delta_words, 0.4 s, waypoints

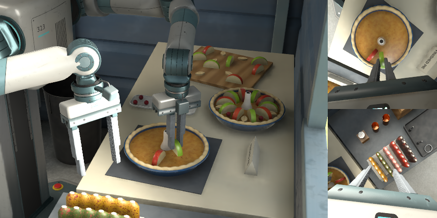R -143 740 1009, 10 99 -14, -82 0 -57, 80. L 43 860 1275, 0 100 1, 90 0 43, 15. Base. Camera 958, 1 51 86, 100 -1 0

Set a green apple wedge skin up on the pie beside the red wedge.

L down 4 tipaway 0 close 2 B500500500
